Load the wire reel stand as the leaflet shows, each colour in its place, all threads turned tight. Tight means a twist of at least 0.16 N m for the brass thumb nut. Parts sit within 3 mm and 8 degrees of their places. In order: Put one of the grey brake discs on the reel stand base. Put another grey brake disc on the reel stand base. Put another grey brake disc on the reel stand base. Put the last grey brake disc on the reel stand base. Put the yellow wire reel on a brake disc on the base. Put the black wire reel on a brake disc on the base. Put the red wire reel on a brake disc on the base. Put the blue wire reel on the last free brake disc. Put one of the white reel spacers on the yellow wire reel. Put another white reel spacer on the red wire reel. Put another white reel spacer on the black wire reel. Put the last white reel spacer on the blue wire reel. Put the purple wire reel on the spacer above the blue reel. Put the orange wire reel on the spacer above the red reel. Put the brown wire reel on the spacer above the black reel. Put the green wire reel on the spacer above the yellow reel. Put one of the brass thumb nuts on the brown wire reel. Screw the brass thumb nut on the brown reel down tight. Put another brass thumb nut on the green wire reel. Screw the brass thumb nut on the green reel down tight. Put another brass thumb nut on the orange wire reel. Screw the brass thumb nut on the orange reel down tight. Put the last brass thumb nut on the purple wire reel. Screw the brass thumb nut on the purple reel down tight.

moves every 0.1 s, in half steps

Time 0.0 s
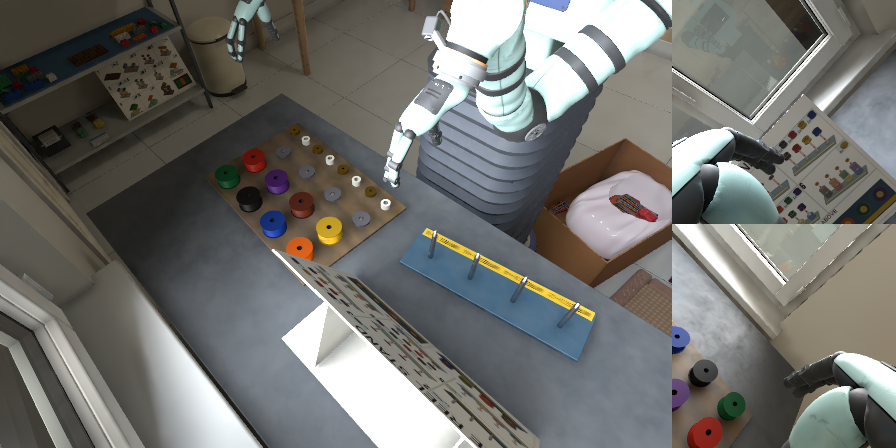C553 R453610456500600500428500431081t513490603i518589604m503590605e485587541 L521599357500600500572500569081t513510603i518411604m503410605e572614396

R503496500 L503498500
R503496500502496499500
R502496499505490496500
R502496499507482492500
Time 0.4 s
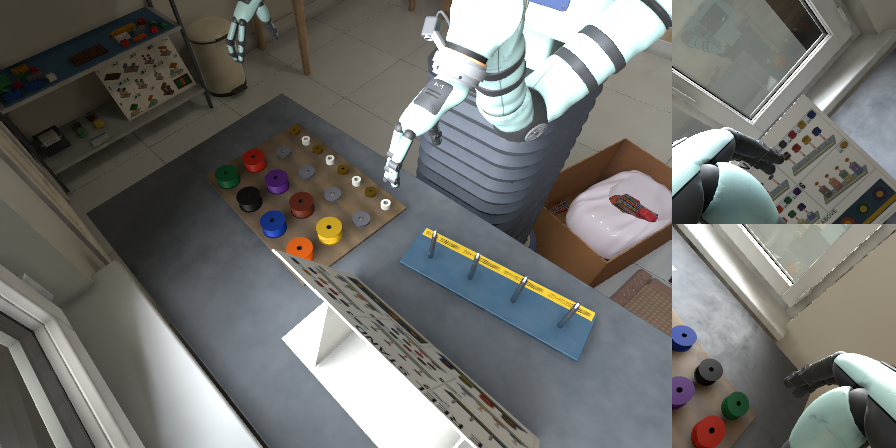C553 R453609456503600502432504427081t513490603i518589604m503590605e485586541 L521599357500600500572500569081t513510603i518411604m503410605e572614396

R502496499510476490500
R502496499512470486500
R502498499514464482500
R502498496515460479500
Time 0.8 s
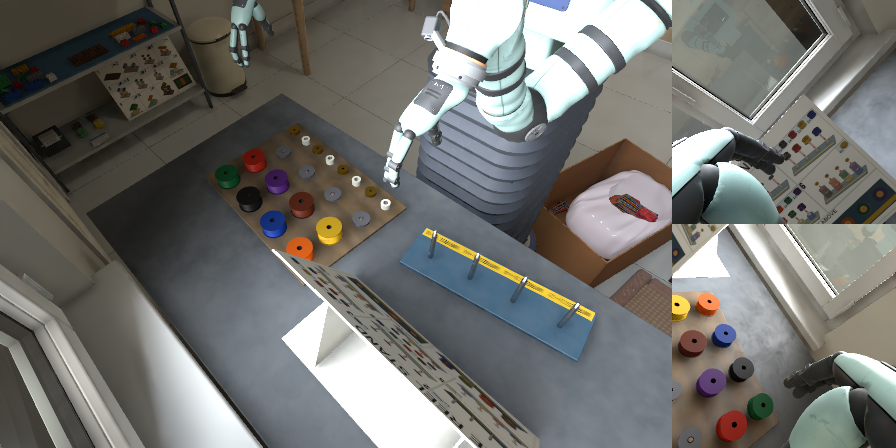C553 R453610456513598514454518413081t513490603i518589604m503590605e481583537 L521599357500600500572500569081t513510603i518411604m503410605e572614396

R500496497513460478500e477498459
R500496497509464476500 L504496499
R500498497509464476500
R502498499509468478500
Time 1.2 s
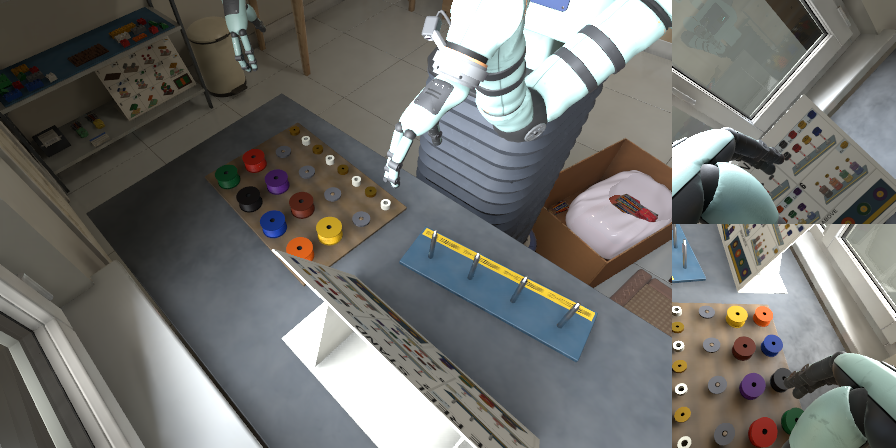C553 R452610455525593527485531406081t513490603i518589604m503590605e476582529 L521598357500600500572500569081t513510603i518411604m503410605e572614396

R502496499506474481500
R502496499502482486500
R503496500503488490500
R503496500501492494500
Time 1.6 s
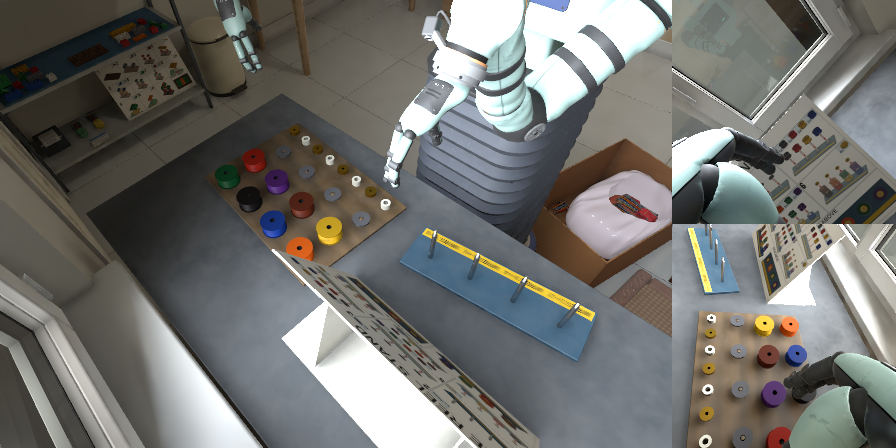C553 R452609455530589533501534406081t513490603i518589604m503590605e474580523 L521598357500600500572500569081t513510603i518411604m503410605e572614396

hold
R504496499500500500500
hold
hold
R503498500
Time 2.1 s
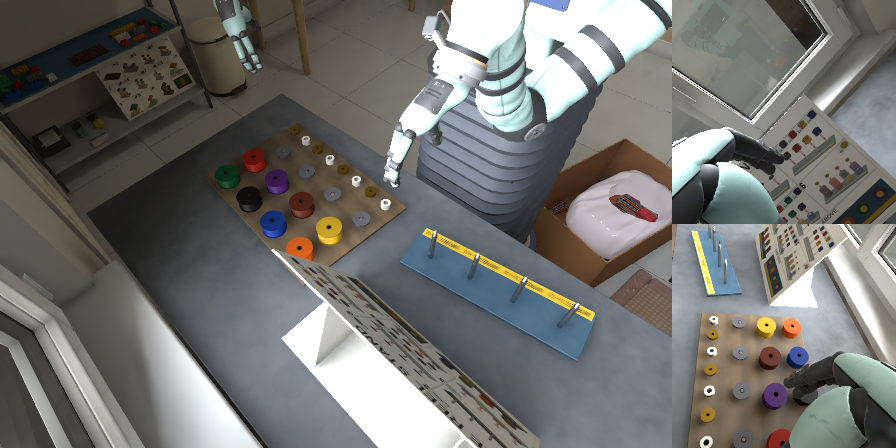C553 R452609455531589533502534406081t513490603i518589604m503590605e474580523 L521598357500600500572500569081t513510603i518411604m503410605e572614396

hold
R506496501
hold
hold
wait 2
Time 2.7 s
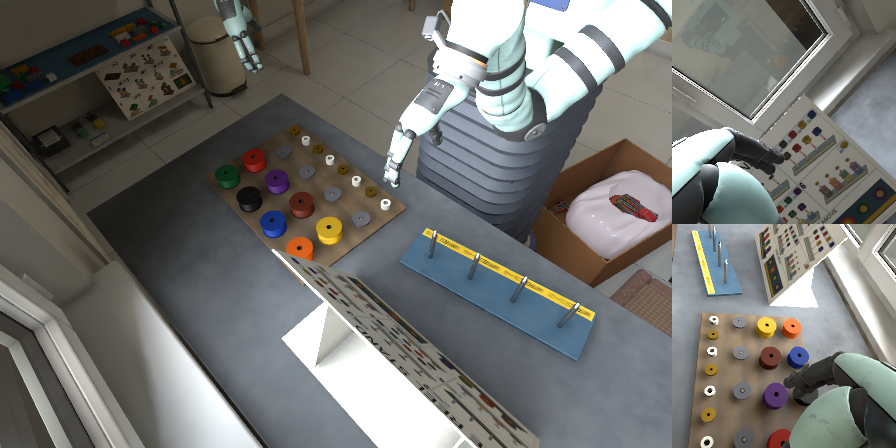C553 R453609455531589533501534406081t513490603i518589604m503590605e474580523 L521598357500600500572500569081t513510603i518411604m503410605e572614396

L504492495496498501500
L504484485488494504500
L503476478479492505500e513502468
L505468469472488506500e516502461
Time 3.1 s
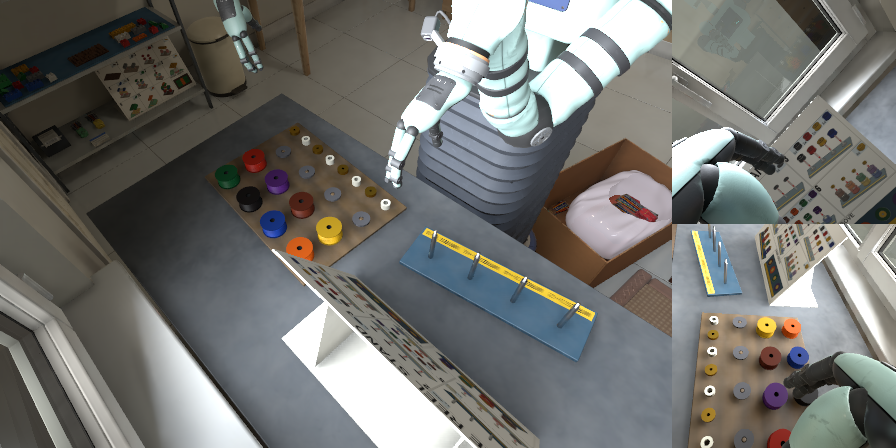C553 R453609455531589533501534406081t513490603i518589604m503590605e474580523 L521596354498600491569508572081t513510603i518411604m503410605e573615392

L504460462463486507500e523500448
L505450456452488509500e534498438
L504440455441490511500e542496429
L503434458431492511500e552492422
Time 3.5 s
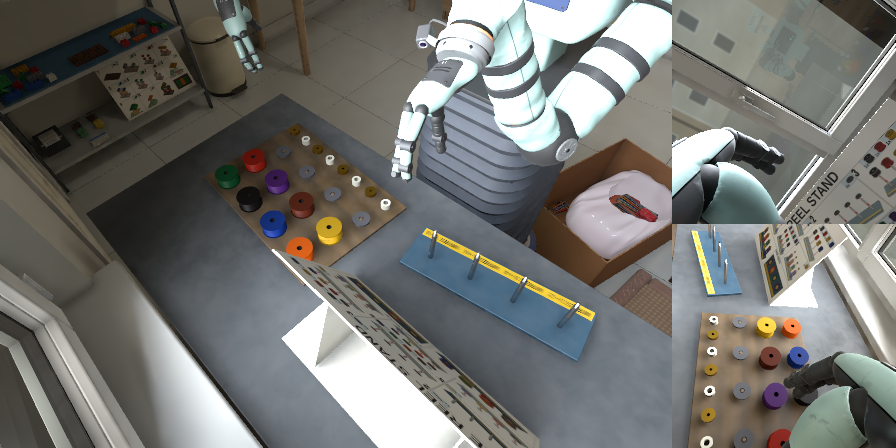C553 R453609455531589533501534406081t513490603i518589604m503590605e474580523 L521585343494590456561538570081t513510603i518411604m503410605e580614379

L502428466420498510500e561486415
L500422480409508505500e572478412
L492420503396518495500e579466412
L483416540383530480500e579446409
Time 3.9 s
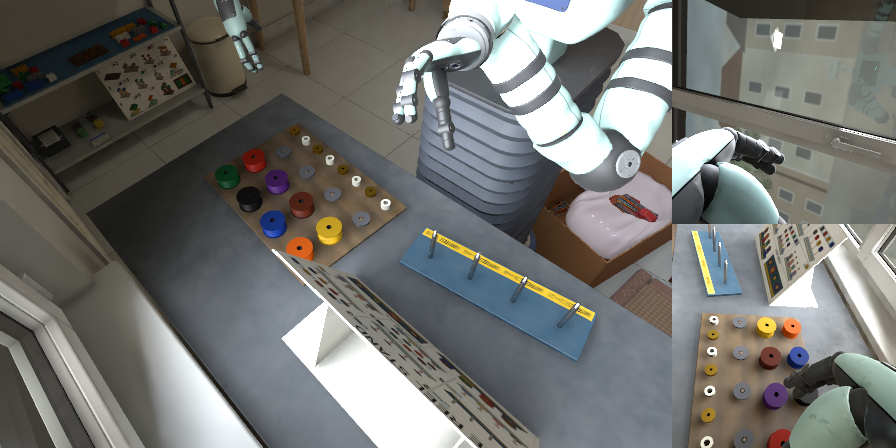C553 R453609455531589533501534406081t513490603i518589604m503590605e474580523 L519566338488541409561575526081t513510603i518411604m503410605e594609360

L475418583370540462500e576422408
L477436619359540448500e574398415
L489470636349536440500e578382424
L507512637342532438500e584370438
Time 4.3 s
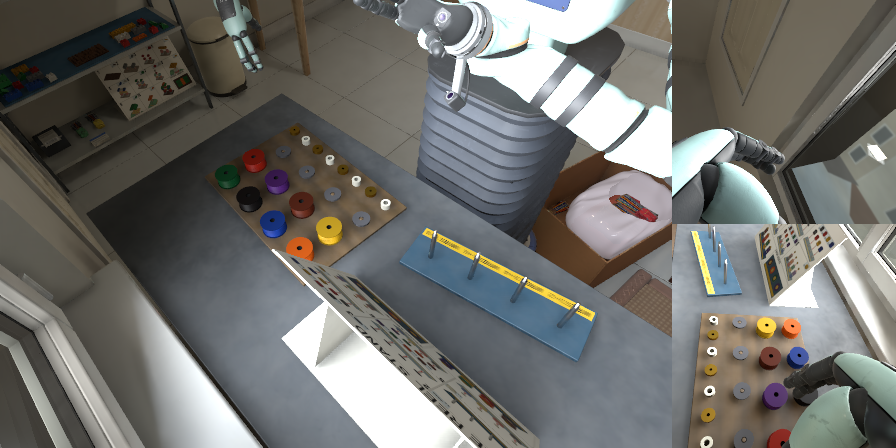C553 R453609455531589533501534406081t513490603i518589604m503590605e474580523 L513551363459451423577527442081t513510603i518411604m503410605e610589342

L531550626340528442500e587364456
L559576606339528450500e594364475
L582594581342532458500e592370496
L591600555349536468500e584388510
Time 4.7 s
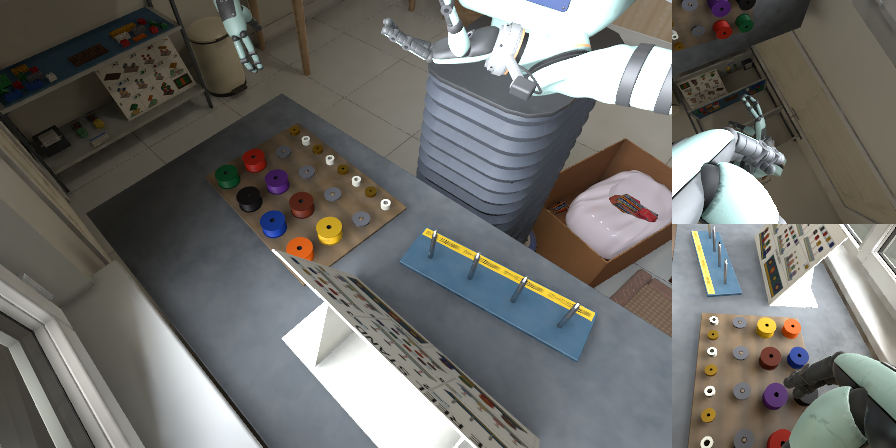C553 R453609455531589533501534406081t513490603i518589604m503590605e474580523 L524567389427434518556428460081t513510603i518411604m503410605e629560336

L583598531356544477500
L561592502361552484500
L545586467365554483500e511442514
L536578428371548481500e496440515
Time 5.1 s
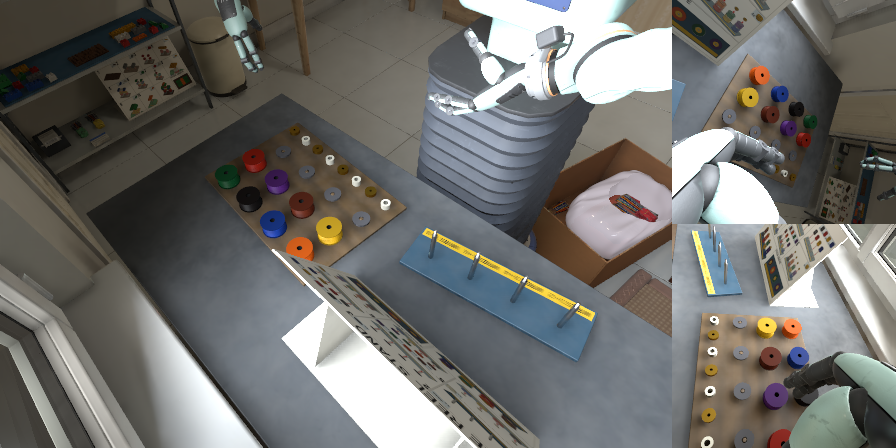C553 R453609455531589533501534406081t513490603i518589604m503590605e474580523 L539591391443502582544417533081t513510603i518411604m503410605e639544339

L536562398379542478500e495442516
R504496502 L539542379388536473500e499450516
L541518367399528471500e502456516
L544498368410520470500
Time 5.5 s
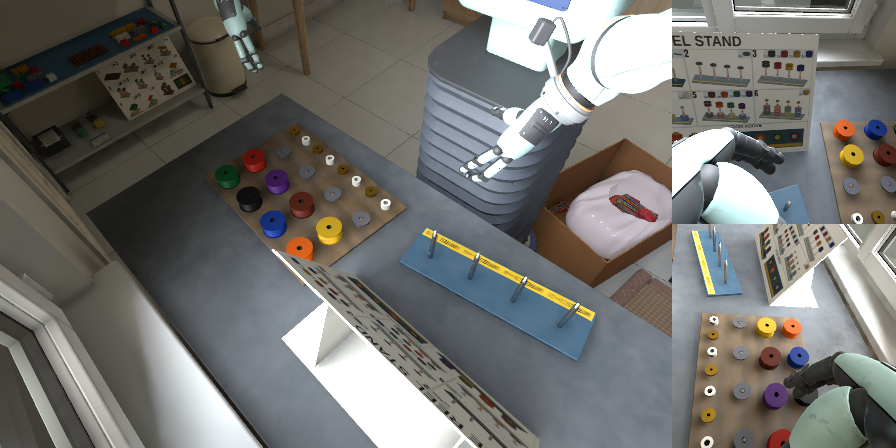C553 R453609455531589533501534406081t513490603i518589604m503590605e474580523 L549604364472575560549457576081t513510603i518411604m503410605e641533343

L541482377420514470500
L538472390433508473500
L534468408445502476500
L529468429457500479500
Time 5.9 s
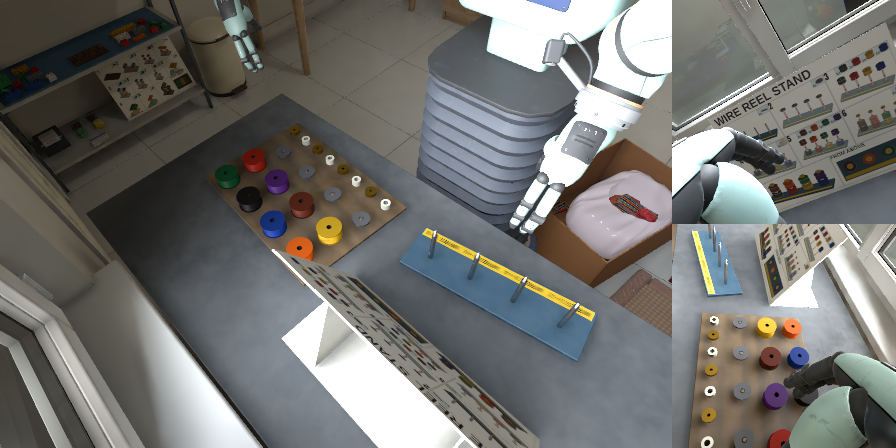C553 R453609455531589533501534406081t513490603i518589604m503590605e474580523 L557600338492598516549490586081t513510603i518411604m503410605e643528346

L523472451468500484500
L516478468480500490500
L508488487491500494500
hold
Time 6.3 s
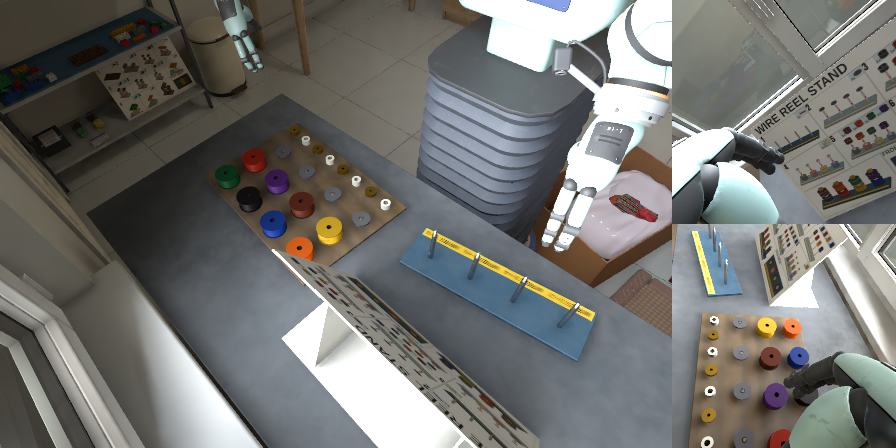C553 R453609455531589533501534406081t513490603i518589604m503590605e474580523 L561596330500600501549500587081t513510603i518411604m503410605e643526347

L501496502
hold
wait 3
L504496502
L504494502
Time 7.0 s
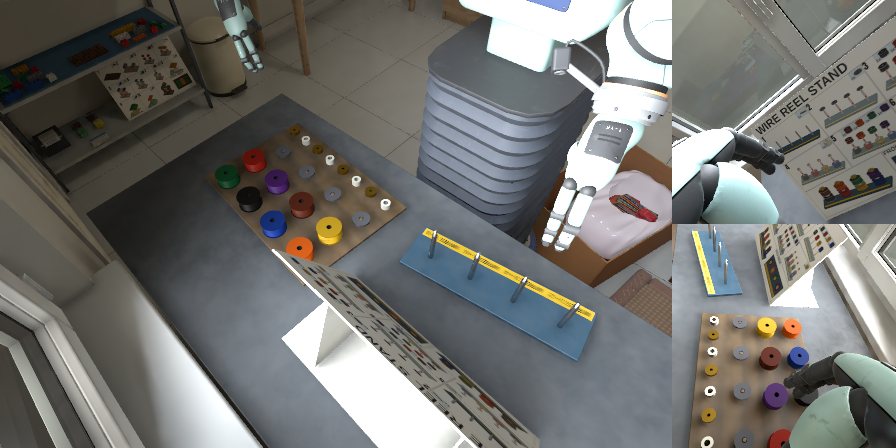C553 R453609455531589533501534406081t513490603i518589604m503590605e474580523 L561596330500600500549500587081t513510603i518411604m503410605e643526347

hold
hold
hold
B500497500
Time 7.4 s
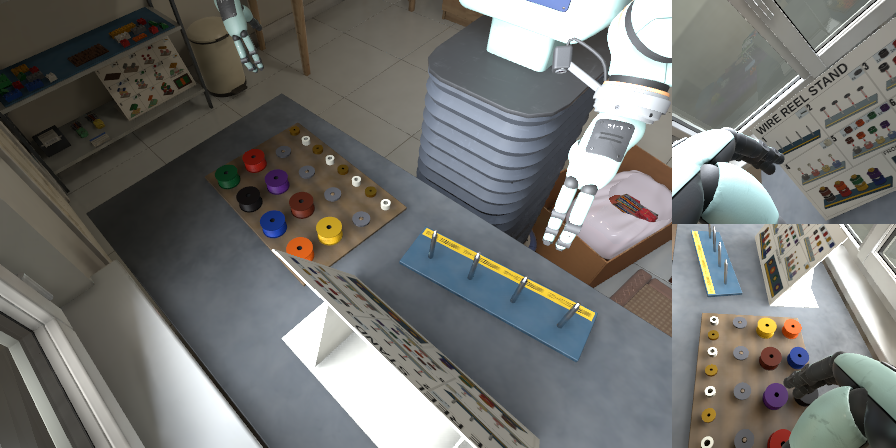C553 R453609455530589533501534406081t513490603i518589604m503590605e474580523 L561596330500600500549500587081t513510603i518411604m503410605e643526347

B499488500
B498477500
B497465500
L491492514 B496454500
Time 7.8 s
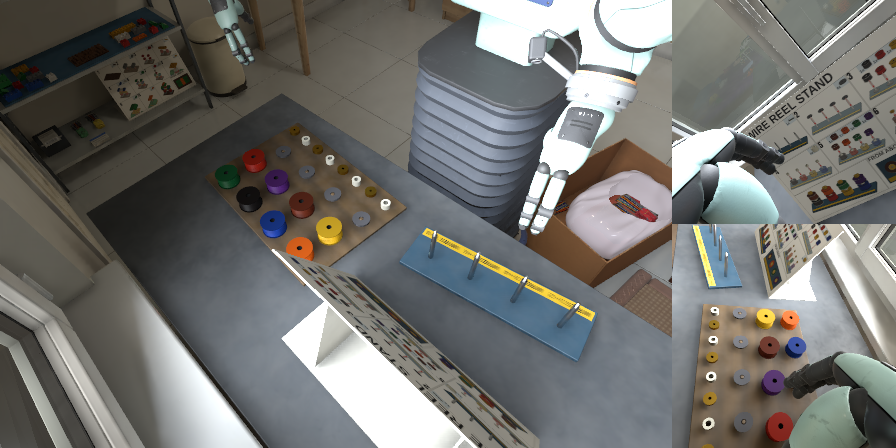C553 R446609464530589533501534406081t513490603i518589604m503590605e468580531 L554596338500600501549499587081t513510603i518411604m503410605e637526355

B496446500
B495442500
B495439500
B495438500
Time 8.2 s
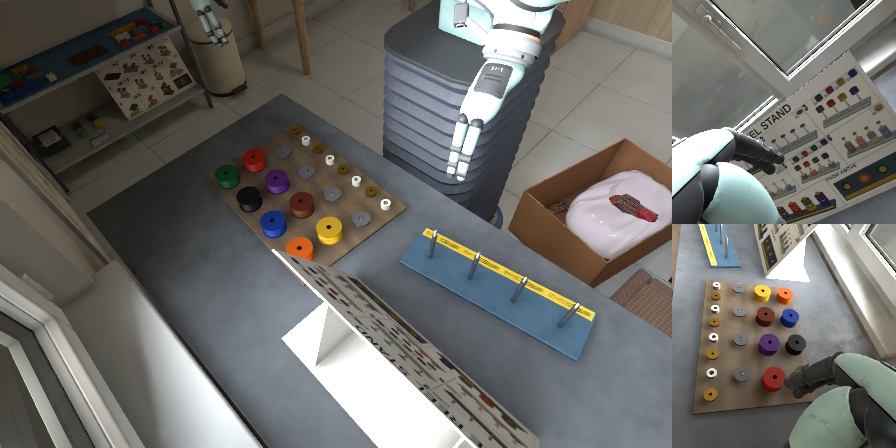C553 R428609486530589533501534406081t513490603i518589604m503590605e451580551 L537596360500600500549500587081t513510603i518411604m503410605e621526374

B495441500
B496447500
B497454500
B497463500
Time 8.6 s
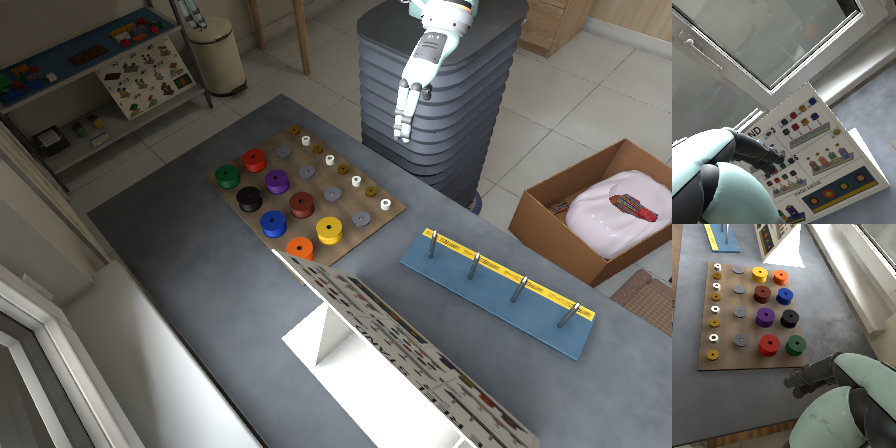C553 R413610504531589532502534406081t513490603i518589604m503590605e436580569 L522595378501600500549500587081t513510603i518411604m503410605e606526393

B498474500
B499487500
hold
R508494494
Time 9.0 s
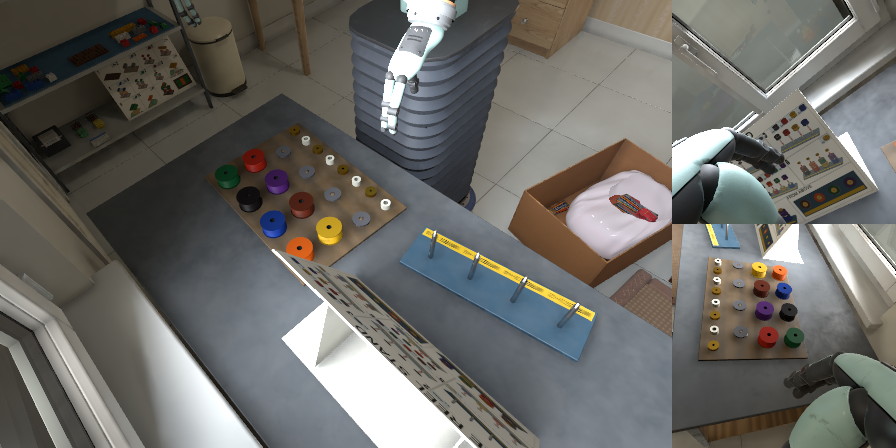C553 R411609507530589533501534406081t513490603i518589604m503590605e431580574 L519596381500600500549500587081t513510603i518411604m503410605e602526399

hold
hold
hold
hold
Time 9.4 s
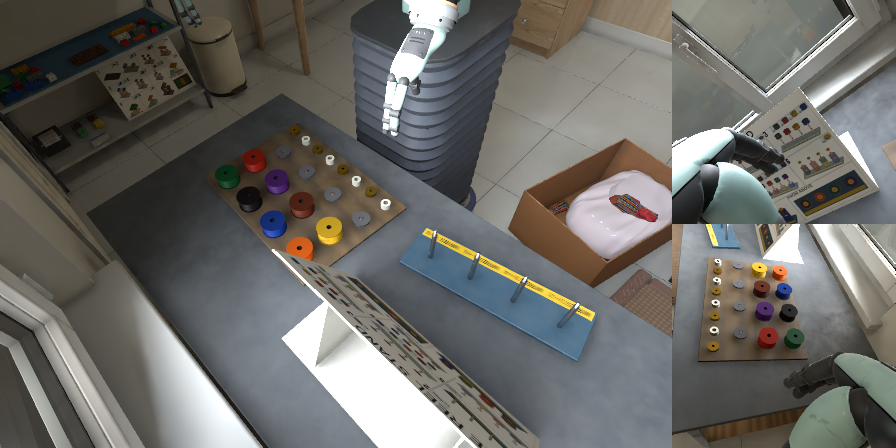C553 R411609507531589533501534406081t513490603i518589604m503590605e432580575 L519596381500600500549500587081t513510603i518411604m503410605e601526398

hold
hold
hold
R503502500 L503502500e499510496
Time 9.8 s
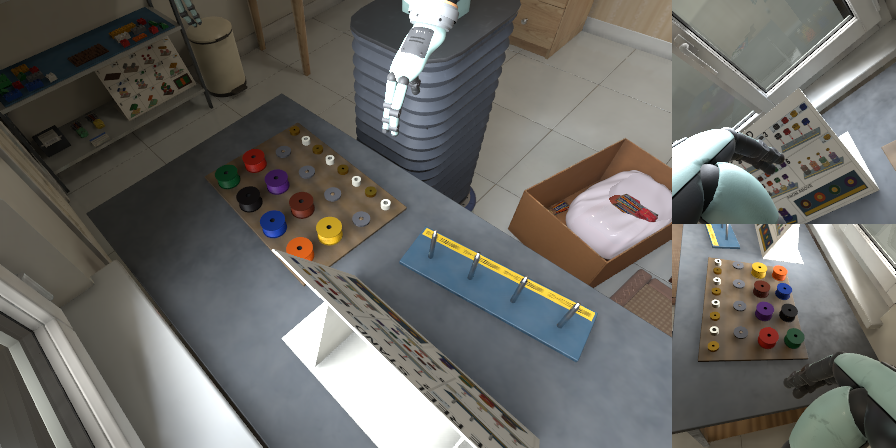C553 R411609507530589533501534406081t513490603i518589604m503590605e432580575 L519596381500600500549500587081t513510603i518411604m503410605e601526398

R501514502e496492505 L501514502e501530492
R501526502e492492509 L500528500e503550488
R500538500e492508506 L500540500e504564485
R502548499500500500500e494520505 L502550499502500499500e502568483
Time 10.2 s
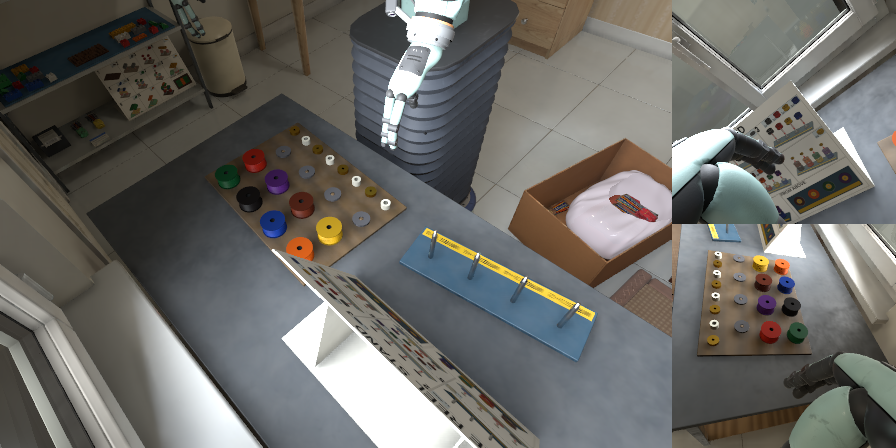C553 R411617507530589533502534406081t513490603i518589604m503590605e431581576 L519604381501600500549499587081t513510603i518411604m503410605e602536396

R502542499e494522505 L502544499e500560487
R501538502e492526503 L503540500e502560489
R502540503e494530502 L502540503e503562488
R504536502e493526500 L501536502e502556489
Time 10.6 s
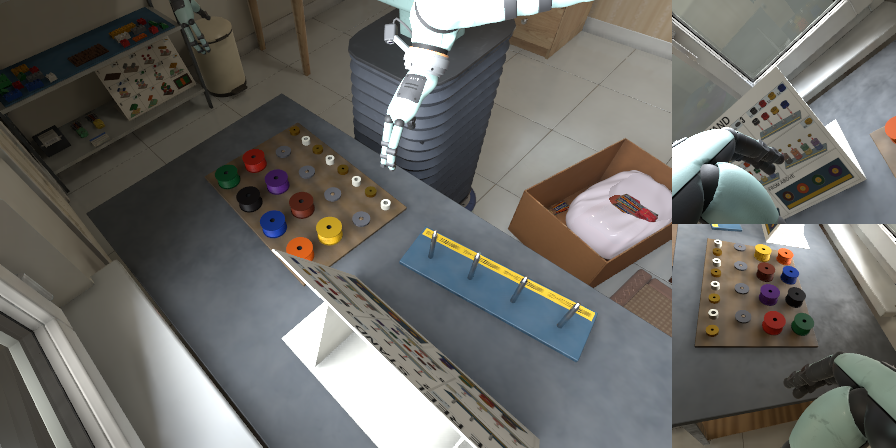C553 R411628506530589533502534406081t513490603i518589604m503590605e430586578 L519614381501600501548499587081t513510603i518411604m503410605e603550393

R501534502e493526500 L503534500e500554490
R501536502500500497500e492528499 L503536500e500554490
R501536502e493528500 L503538500e500556490
R501536502500500500500e494528502 L501538502e500560490
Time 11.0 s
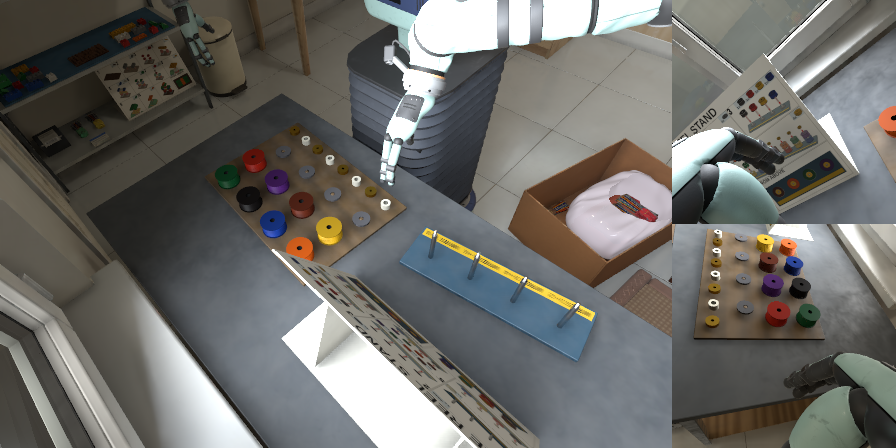C553 R411637507531589534502535406081t513490603i518589604m503590605e428592578 L519623381501600501549499587081t513510603i518411604m503410605e603562391

R503538500e494528502 L503538500e502562489
R504536502e496526501 L504536502e502562489
R504526502498500501500e497520502 L504528502e501554492
R502514503e497512502 L504516505498500501500e502548493
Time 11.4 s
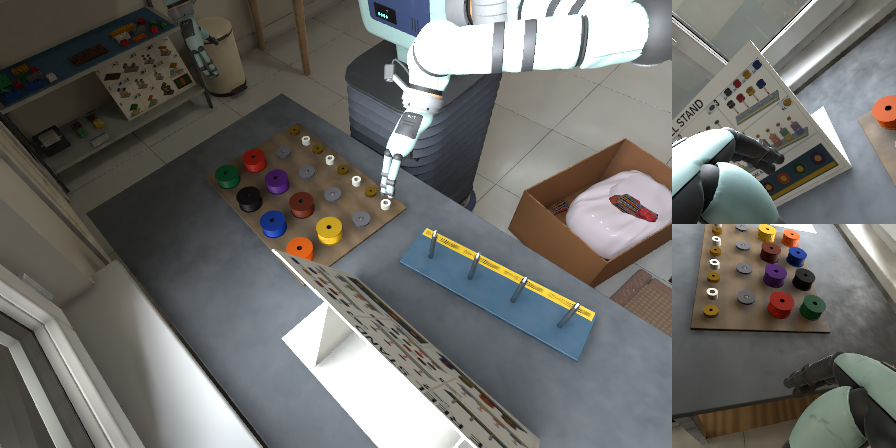C553 R411644507530589533502534406081t513490603i518589604m503590605e428597579 L519631381501600501549499587081t513510603i518411604m503410605e604575389

R502502503e497504500 L502502503e501532494
L503494500
hold
hold
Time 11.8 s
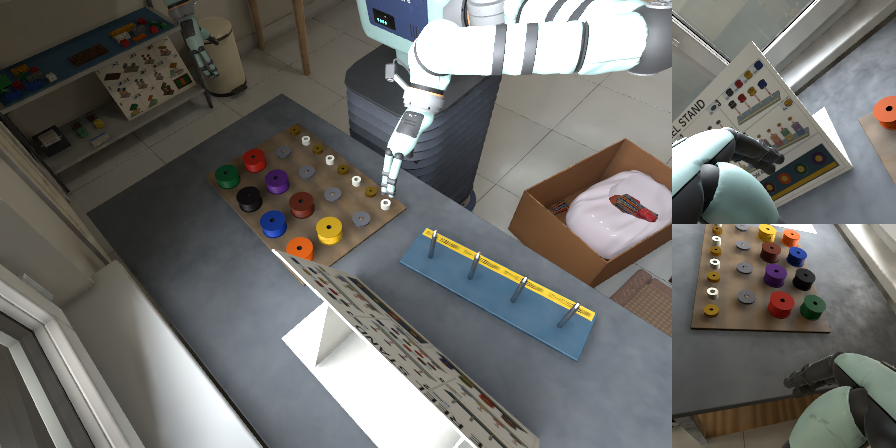C553 R411644507530589533502534406081t513490603i518589604m503590605e428596580 L519630381500600500549500587081t513510603i518411604m503410605e605578389

hold
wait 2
Li501500500m501500500
Li502500500
Lm502500500
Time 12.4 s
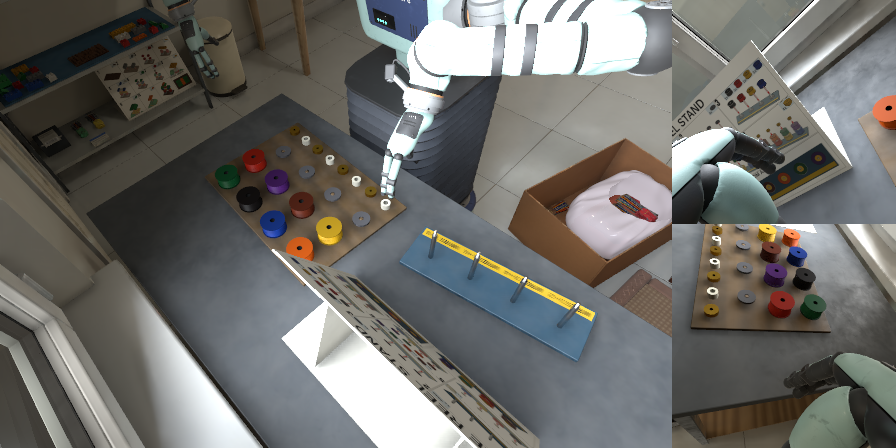C553 R411644507531589533502534406081t513490603i518589604m503590605e428596580 L519630381500600500549500587081t513510603i519411604m504410605e605578389

hold
hold
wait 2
L487512512500488500500
L469526525500476500500t500498501i500506501m500503500
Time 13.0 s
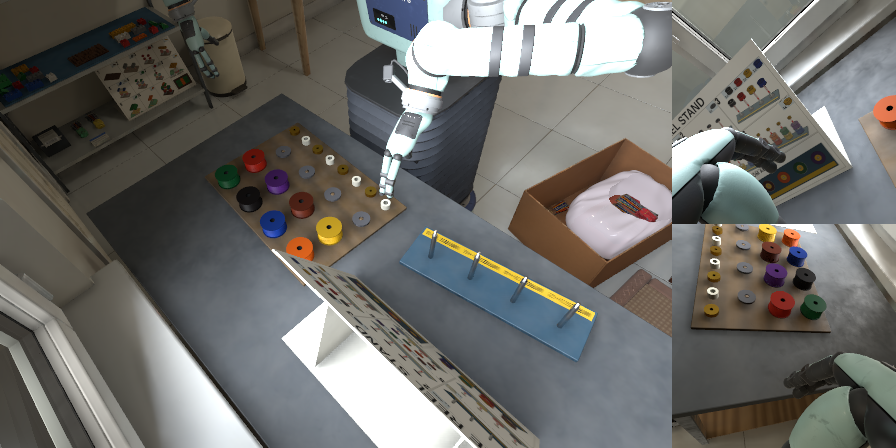C553 R411644507531589533502534406081t513490603i518589604m503590605e428597580 L518632382500600500545500589081t513510603i520411604m506410605e602579387

L451540539500470500500t500492501i500511501m500508500
L440550550500466500500t500488501i500514501m500512500
L437556556500464500500t500488501i500512500m500512500
L440556560498462501500i500504500m500511500e356512490
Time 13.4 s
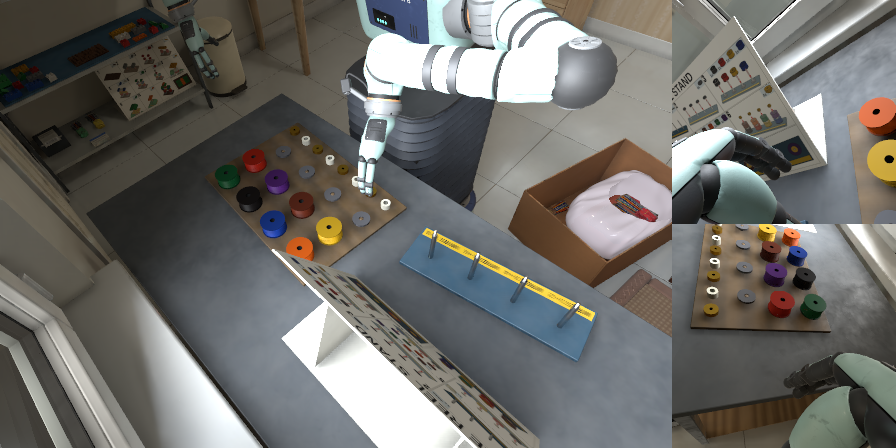C553 R411644506531589533502534406081t513490603i518589604m503590605e428597579 L506643392501600501521499598064t513500606i520426606m506422605e575585380

L445554563498462501500t500495499i500504500m500505500e357496509
L449552565500464500500t500497498m500504500e360498527
L453554567500464500500t500504500e369506538
L457554567501464502500t500497500i500504499m500505499e380514547
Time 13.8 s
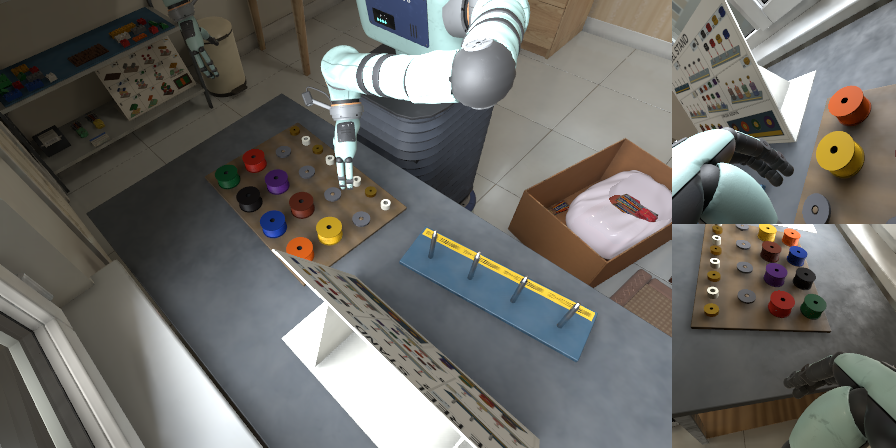C553 R411644507531589533502534406081t513490603i518589604m503590605e428596580 L494656407501600500492500600054t513495605i520429606m506428605e544585385

L466550558501462502500t500499500i500499500m499500500e403520544
L477544542501464502500t500494500i500501500m500501500e430530537
L488534524501472502500t500490499i500503500m500504500
L497524512501480502500t500499499i500499500m500499500
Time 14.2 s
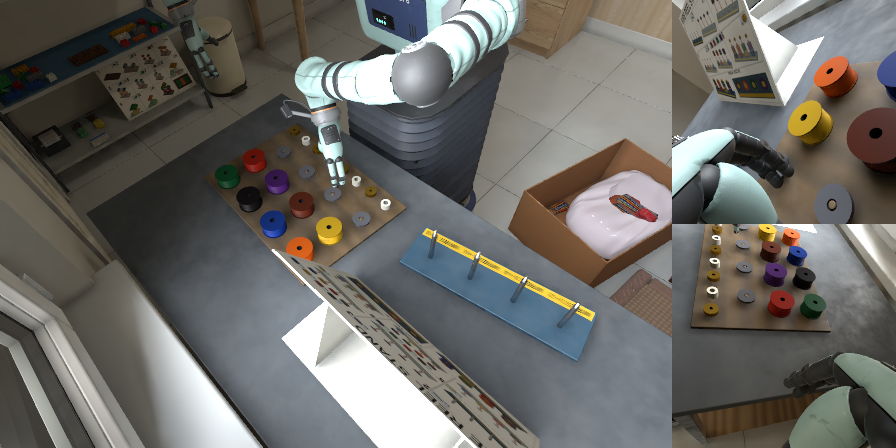C553 R411644507531589533502534406081t513490603i518589604m503590605e428596580 L487666416500600500466500594047t513491605i520431605m505431605e528590394

L502512506501490502500i500498500
L503502500m500497500
L502498499500500500500t500502500
hold
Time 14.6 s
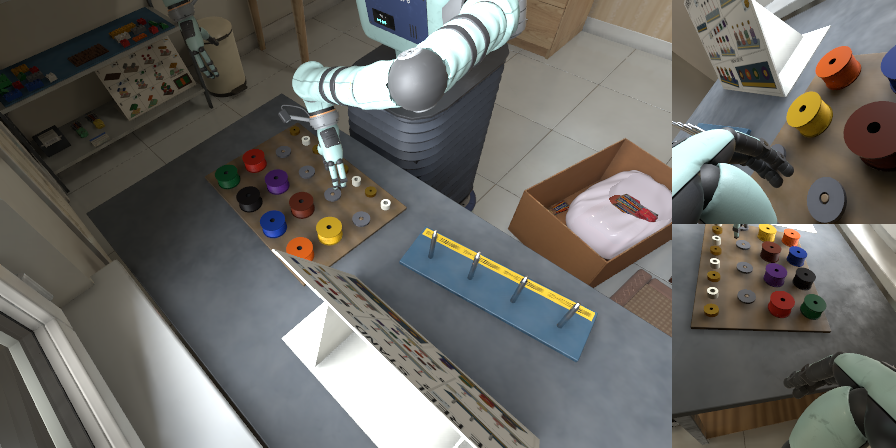C553 R411644507531589533502534406081t513490603i518589604m503590605e428596580 L487668417500600500461500592050t513492604i520429605m505429605e527592394

L502498499
L500508487
L498520477e500502500
L500528483
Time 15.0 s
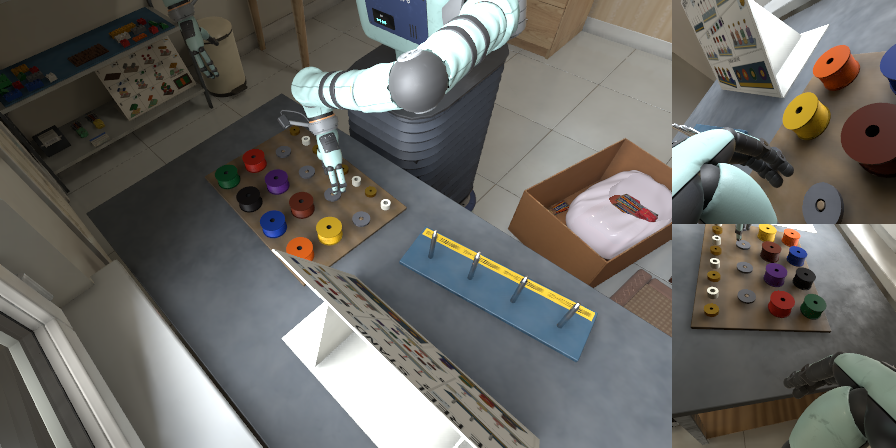C553 R411644507531589533502534406081t513490603i518589604m503590605e428596580 L487671414500600500461500592051t513492604i520429605m505429605e527593394

L501532494
L503530500
L503522500
L503512500
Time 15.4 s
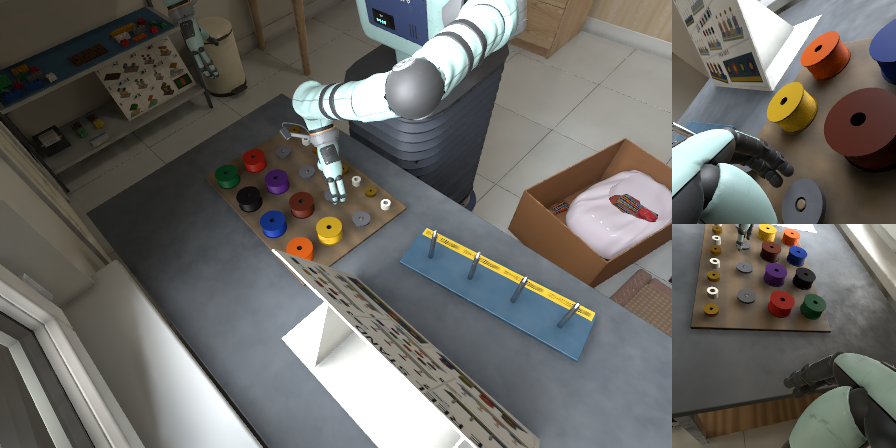C553 R411644507531589533502534406081t513490603i518589604m503590605e428596580 L486677414500600500462500592051t513492604i520429605m505429605e526597394

L503506500
L503502500
hold
hold
Lt500493500i500506500m500505500
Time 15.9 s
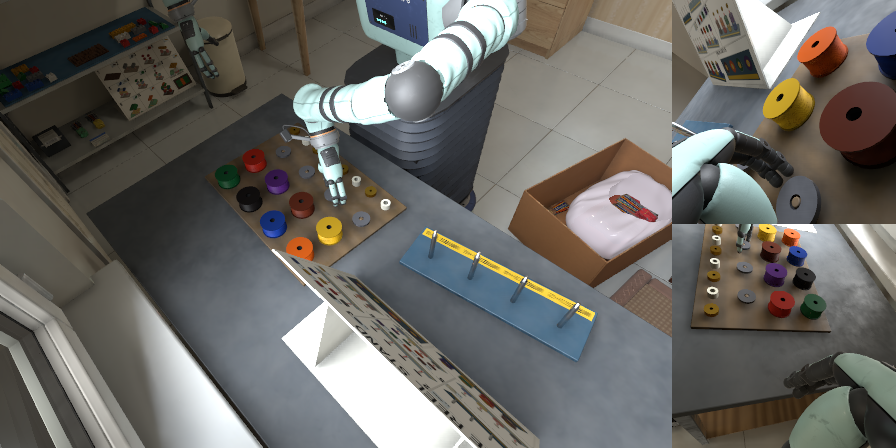C553 R411644507531589533502534406081t513490603i518589604m503590605e428596580 L487679414500600500462500592051t513492604i520429605m505429605e526598395

Lt500489500i500511500m500511500
L503498500t500496500i500501500m500501500
Lt500492499i500503499m500503499
Lt500498500i500504500m500503500
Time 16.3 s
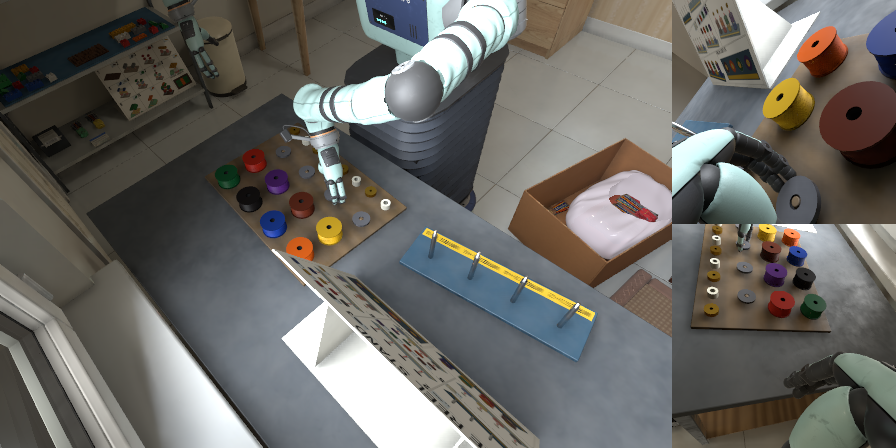C553 R411644507531589533502534406081t513490603i518589604m503590605e428596580 L487679414500600500462500592038t513485604i520435605m505434605e526598395

Lt500497500i500505500
Lt500502500i500499500
Lt500496500i500500499m500499500
Lt501490498i500503499m500501499
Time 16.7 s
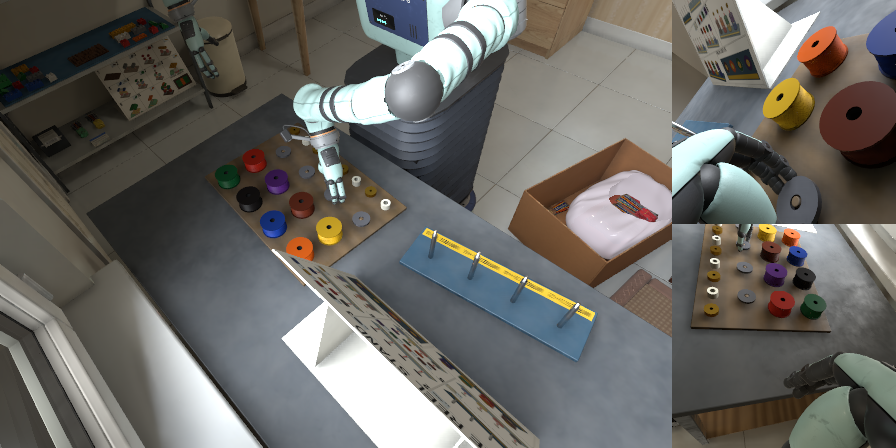C553 R411644507531589533502534406081t513490603i518589604m503590605e428596580 L487679414500600500462500592034t513484604i520437605m505437605e526598395

Lt501487498i500506500m500503499
Lt501492499i500505500
Lt501492499i499507499m500505499
hold
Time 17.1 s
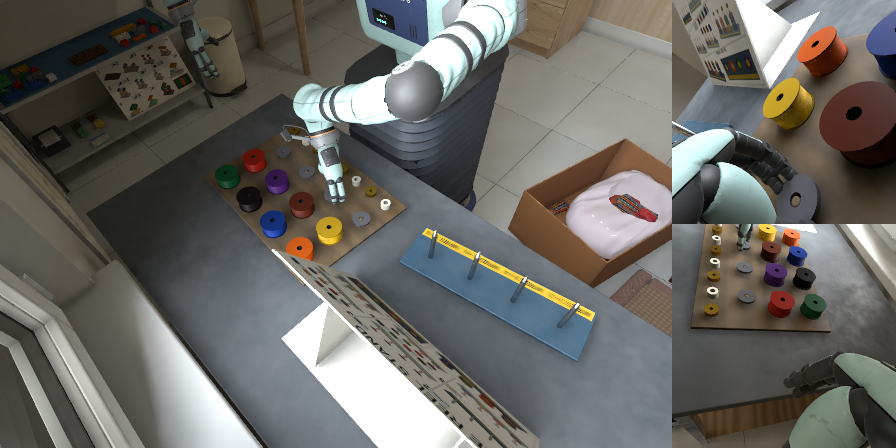C553 R411644507531589533502534406081t513490603i518589604m503590605e428596580 L487679414500600500462500592031t513482604i520437605m505438605e526598395

Lt501490498i499507499
hold
L502486499t501489498
L503464498i499507499
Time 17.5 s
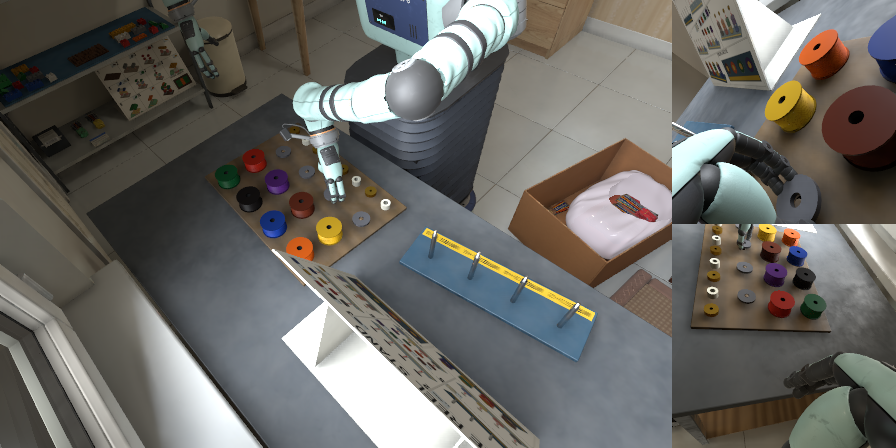C553 R411644507531589533502534406081t513490603i518589604m503590605e428596580 L487677414500600500462500592031t513482604i520437605m505439605e526597394

L506452478m500504499
L510452443t501489498i499508499
L518462420t501488497
L524474408
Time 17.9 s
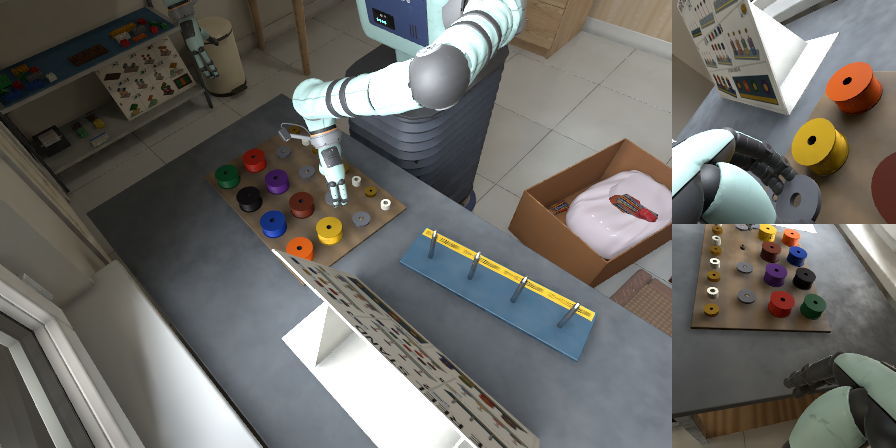C553 R411644507531589533502534406081t513490603i518589604m503590605e428596580 L489668400500600501462499592031t513481604i520437606m505439605e534589390

L528482404
L534484408t502487497i499509498e563492474
L540482410m500505499e567494476
L547482413
